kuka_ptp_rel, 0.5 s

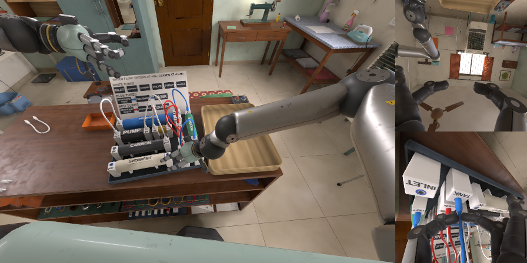R joints 96 17 -114 120 -37 -31 40, 453 107 929, 34 51 -79, -78 62 7, 2, tips 0 -13 130, 23 88 139, 0 7 131, -23 88 140. L joints 104 82 -88 105 -23 54 -3, 536 241 1313, 22 -96 -17, 97 23 -1, 42, tips 0 31 129, 23 -102 129, 0 -29 130, -23 -102 129. Torso joints 754. Base. Head 6 50. Camera 132 10 1475, 63 6 -77, 10 -100 0

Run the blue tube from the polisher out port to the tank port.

R: PTP_REL {A1 0.00, A2 0.10, A3 -0.01, A4 0.03, A5 0.04, A6 0.01, A7 -0.09}
R: GRIP(8.2)
R: SET_thumb({thumb_x 0.0, thumb_y -14.3, thumb_z 4.0})
R: SET_index({index_x 0.0, index_y 10.7, index_z -7.3})
R: SET_middle({middle_x 0.0, middle_y 19.5, middle_z 5.7})
R: SET_ring({ring_x 0.0, ring_y 11.6, ring_z -8.1})
L: PTP_REL {A1 -0.01, A2 0.04, A3 0.00, A4 0.07, A5 0.02, A6 -0.02, A7 0.00}
L: GRIP(31.6)
L: SET_thumb({thumb_x 0.0, thumb_y -5.8, thumb_z 0.0})
L: SET_middle({middle_x 0.0, middle_y 5.4, middle_z 0.1})
